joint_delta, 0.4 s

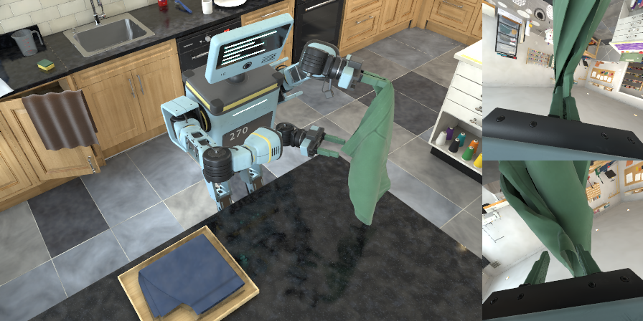R joints 110 14 -97 114 0 -77 -71, 510 82 1297, 92 38 10, -39 91 16, 52. L joints 139 -2 -87 46 -140 98 63, 592 126 1585, 79 58 -20, -59 81 1, 3. Torso joints 512. Base. Camera 1164 -764 2229, -60 40 -69, 59 81 -4

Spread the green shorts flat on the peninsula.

R508482493436503547509500 L502500500501499501500497 B500500500
